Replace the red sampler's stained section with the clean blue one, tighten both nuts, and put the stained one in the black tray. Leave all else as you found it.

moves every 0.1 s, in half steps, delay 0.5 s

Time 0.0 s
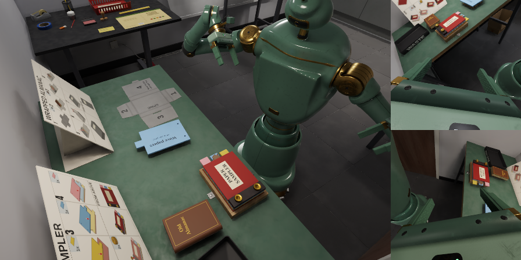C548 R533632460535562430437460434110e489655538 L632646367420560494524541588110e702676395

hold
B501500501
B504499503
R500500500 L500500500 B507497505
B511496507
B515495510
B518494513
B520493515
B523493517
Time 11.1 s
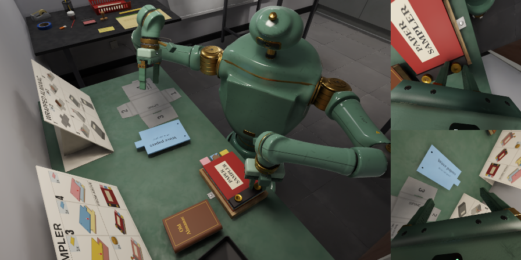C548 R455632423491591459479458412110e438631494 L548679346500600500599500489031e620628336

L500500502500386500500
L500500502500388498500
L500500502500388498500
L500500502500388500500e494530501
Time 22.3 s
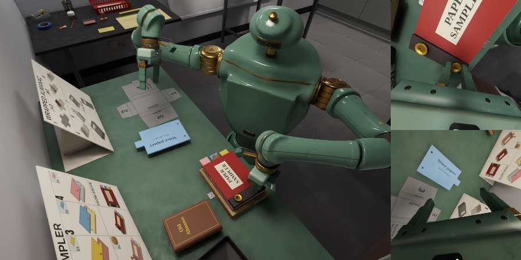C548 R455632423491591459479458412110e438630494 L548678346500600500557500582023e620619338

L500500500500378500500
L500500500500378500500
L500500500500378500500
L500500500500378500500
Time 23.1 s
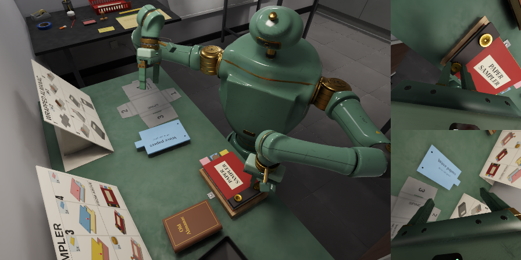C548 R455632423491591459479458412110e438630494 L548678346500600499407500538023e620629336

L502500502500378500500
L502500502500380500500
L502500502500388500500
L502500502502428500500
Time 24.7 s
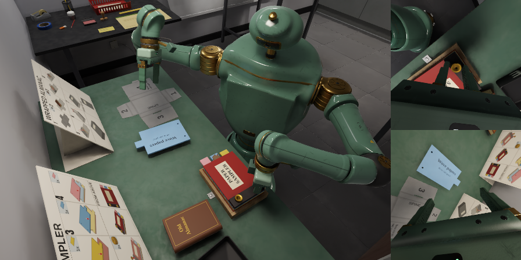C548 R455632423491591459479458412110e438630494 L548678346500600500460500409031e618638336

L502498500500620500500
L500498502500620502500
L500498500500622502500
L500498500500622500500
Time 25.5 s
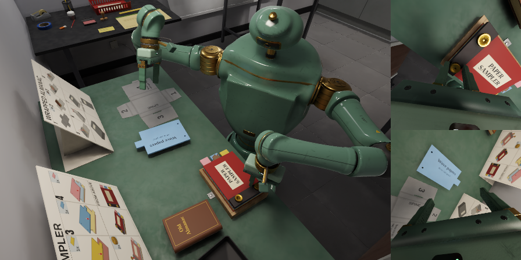C548 R455632423491591459479458412110e438630494 L548678346500600500419500559031e620627337

L500500500502622500500
L500498502500622502500
L500498500500622502500
L502498500500622500500
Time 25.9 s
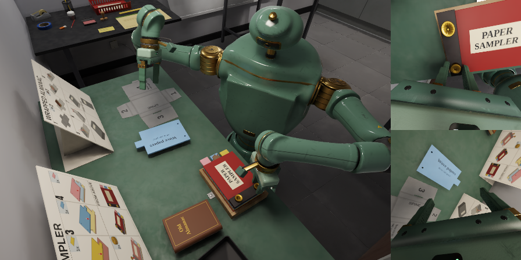C548 R455632423491591459479458412110e438630494 L548678346500600500496500600031e620622337

L502498500500620500500
L500500502500622500500
L500500500500604500482
L500500500500522500500
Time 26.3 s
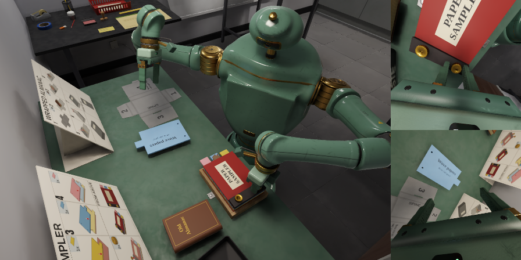C548 R455632423491591459479458412110e438630494 L548678346500600500576500565031e620618338

L502498500500432500500
L502498500500386500500
L502498500500378500500
L500498502500378500500
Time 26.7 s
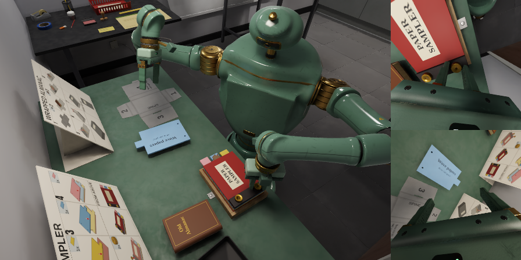C548 R455632423491591459479458412110e438630494 L548678346500600500598500481031e620615339

L500498502500376500500
L500498502500378500500
L500498502500378500500
L500498502500378500500
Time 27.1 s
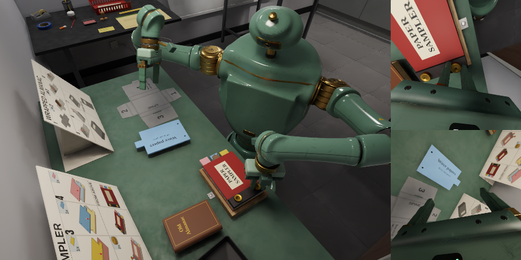C548 R455632423491591459479458412110e438630494 L548679346500600500600500507023e620616339

L500498502500378500500
L500498500500378500500
L500498500502378500500
L502498502502380500500
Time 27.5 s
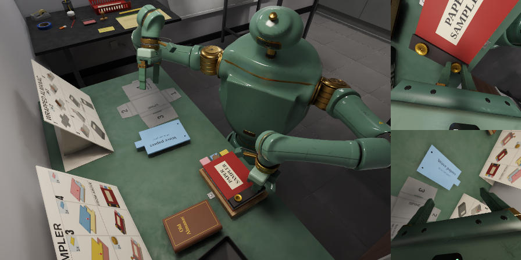C548 R455632423491591459479458412110e438630494 L548678346500600500557500582023e620619338

L502498502500378500500e501530496
L502498502500378500500
L500498500500378500500
L500498500500378500500
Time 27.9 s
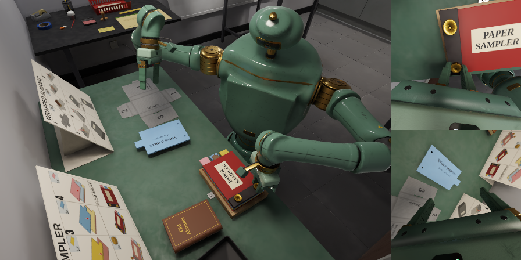C548 R455632423491591459479458412110e438630494 L548678346499600500471500596023e620623337

L500498502500378500500
L502498502500378500500
L502498502500380500500
L500500502500380500500
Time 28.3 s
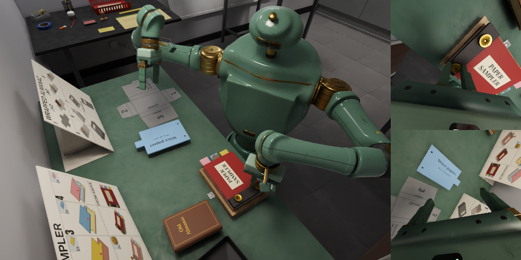C548 R455632423491591459479458412110e438631494 L548678346500600499407500538023e620629336

L500500502500378500500
L500500502500378500500
L500500502500386500500
L500500502500428500500
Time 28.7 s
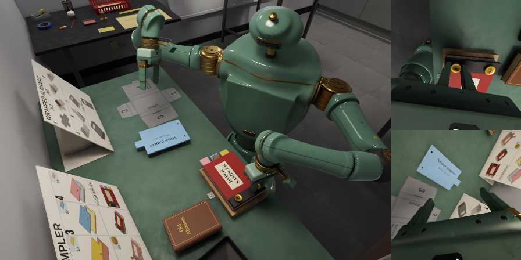C548 R455632423491591459479458412110e438631494 L548678346500600499408499460023e619634336

hold
hold
hold
L500500502502550500510
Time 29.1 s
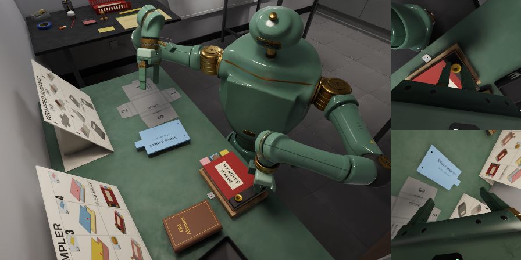C548 R455632423491591459479458412110e438630494 L548678346500600499484499401023e618639336

L500500502502600500508
L500498502500620500500
L502498500500620502500
L502498500500622502500
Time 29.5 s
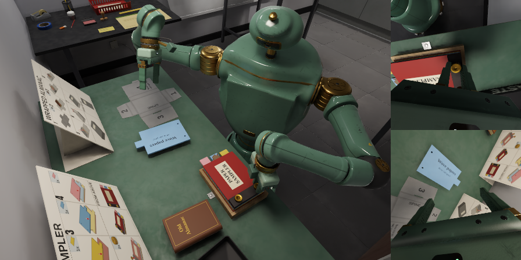C548 R455632423491591459479458412110e438630494 L548678346500600500516500401023e618642336

L502498500500622500500
L500498500500620500500
L500498500500620500500
L500498500500620500500
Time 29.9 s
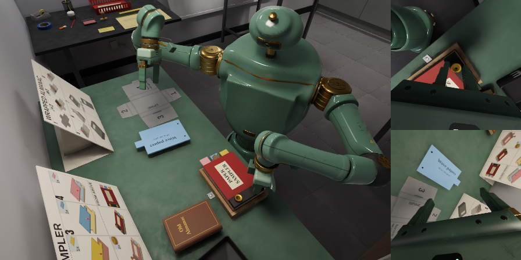C548 R455632423491591459479458412110e438631494 L548678346500600500460500408031e618637336

L500498500500622502500
L500498500500622502500
L502498500500622500500
L502498502500622500500
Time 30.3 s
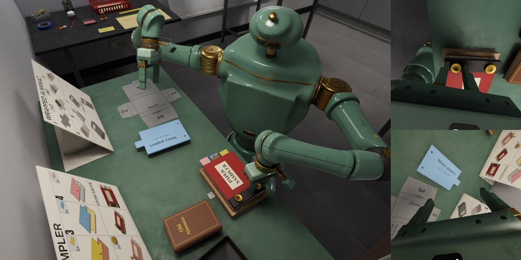C548 R455632423491591459479458412110e438631494 L548678346500600500403500475031e620631336

L500498502500622500500
L500498500500622500500
L500498500502622500500
L500498500502622500500
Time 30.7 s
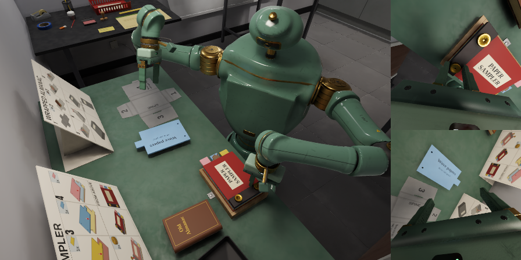C548 R455632423491591459479458412110e438631494 L548678346500600500419500559031e620626337

L502500500500622502500
L502498500500620502500
L502498502500622500500
L500498500500622500500
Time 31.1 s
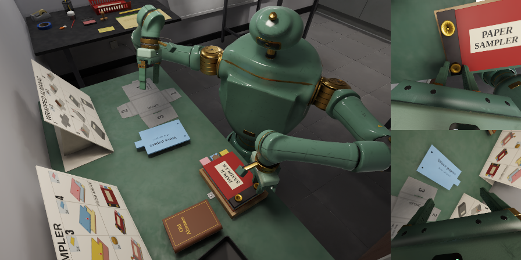C548 R455632423491591459479458412110e438631494 L548678346500600500496500600031e620621337

L500500500500622500500
L500500500500620500500
L500498502500606500482
L500498500500522500500
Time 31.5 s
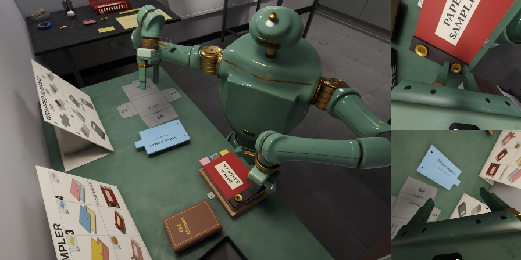C548 R455632423491591459479458412110e438631494 L548678346500600500576500565031e620618338

L500498500500432500500
L500498500500386500500
L500498500500378500500
L502498502500378500500
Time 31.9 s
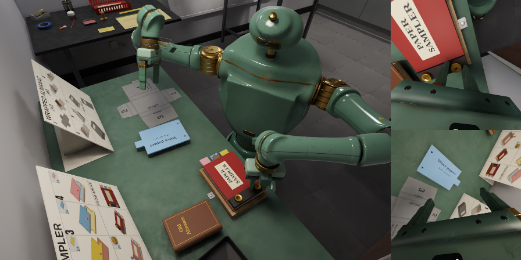C548 R455632423491591459479458412110e438631494 L548678346500600500598500482031e620615339

L502498502500378500500
L500498502500380500500
L500498502500380500500
L500498502500378500500
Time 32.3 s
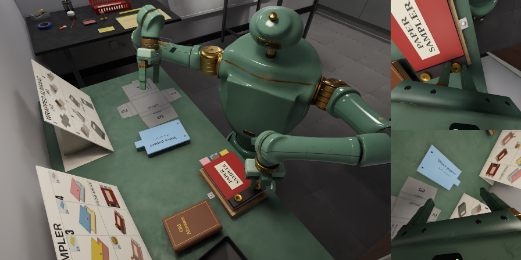C548 R455632423491591459479458412110e438631494 L548678346500600500600500507024e620615339

L500498502500378500500
L500498502500378500500e499526496
L502498502500378500500
L502498500500378500500
